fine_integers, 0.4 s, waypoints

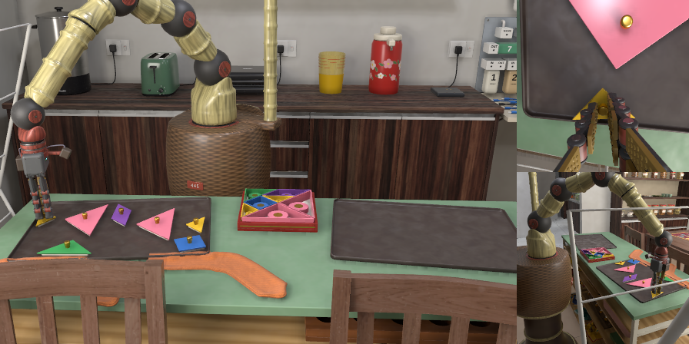R 656 -233 36, -1 0 -100, 83 55 0, 11. Base. Camera 1719 811 675, -87 -33 -36, -36 93 0
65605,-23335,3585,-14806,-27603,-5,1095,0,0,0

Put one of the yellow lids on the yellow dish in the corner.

65309,-22488,7248,-14791,-27615,0,0,3,-1,-2
